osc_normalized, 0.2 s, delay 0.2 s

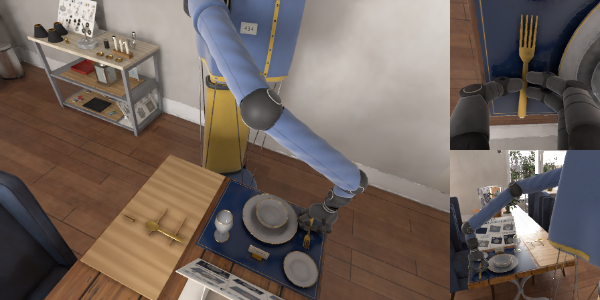R 719 197 773, -5 -7 -100, -55 -83 9, 3, tips 0 -14 159, 15 11 161, -15 12 160. Camera 1159 -369 1758, -68 20 -70, 18 98 10

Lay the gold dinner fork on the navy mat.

[0.000, 0.000, -0.003, 0.000, 0.000, 0.000, 1.00, 0.000, 0.000, 0.000, 0.000, 0.000, 0.000, 0.000, 0.000, 0.000]
